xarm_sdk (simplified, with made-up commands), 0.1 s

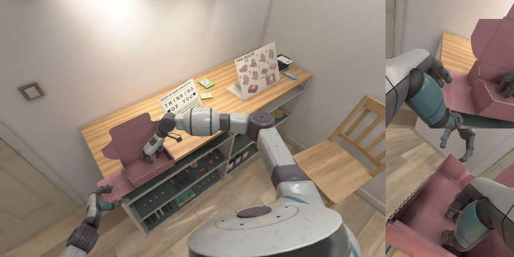R 777 -45 873, 11 2 -99, -1 100 2, 24, tips 21 37 152, 29 81 154, 6 82 154. L 689 215 898, 21 -76 -62, -96 -26 -1, 72, tips 21 -12 153, 30 -104 155, 5 -104 154. Base. Camera 137 139 1839, 54 -38 -75, -59 -81 -1
right.set_servo_cartesian([777.4, -44.7, 873.2, 178.8, 6.2, -179.3])
right.set_gripper_position(173)
right.move_thumb(20.7, 36.7, 152.0)
right.move_index(29.3, 80.9, 153.7)
right.move_middle(5.9, 81.8, 153.7)
left.set_servo_cartesian([688.9, 215.3, 898.4, -179.5, -52.0, -75.2])
left.set_gripper_position(513)
left.move_thumb(21.5, -12.0, 153.1)
left.move_index(29.9, -103.9, 154.9)
left.move_middle(5.3, -104.4, 153.9)
base.move(0.0, 0.0, 0.0)

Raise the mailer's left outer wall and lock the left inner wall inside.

right.set_servo_cartesian([776.2, -47.6, 854.9, 179.4, 5.8, -178.9])
right.set_gripper_position(193)
right.move_thumb(21.7, 33.7, 153.0)
right.move_index(30.2, 81.2, 154.4)
right.move_middle(5.9, 81.9, 153.6)
left.set_servo_cartesian([657.3, 221.2, 884.5, -179.7, -52.7, -69.0])
left.set_gripper_position(517)
left.move_thumb(21.2, -11.8, 153.1)
left.move_index(30.0, -104.1, 154.9)
left.move_middle(5.2, -104.5, 153.9)
